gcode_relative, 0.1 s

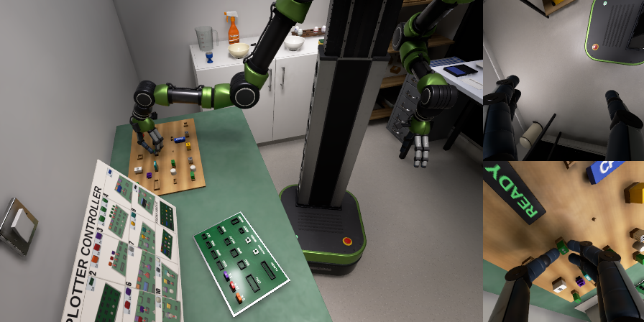R 202 -754 888, 20 20 -96, 13 97 23, 12, tips 0 -15 146, 12 14 147, -12 14 147. L 163 220 893, 37 0 -93, -93 0 -37, 126, tips 0 75 145, 12 -74 147, -12 -74 147. Base. Camera 970 -267 1594, -71 -12 -69, -13 99 -4

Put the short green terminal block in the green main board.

T1 G91 G1 X0.0 Y0.0 Z0.0 A0.0 B0.0 C0.0 S2.6
T1 M100 (thumb) 0.0 1.3 0.0
T1 M100 (middle) 0.0 -1.5 0.0
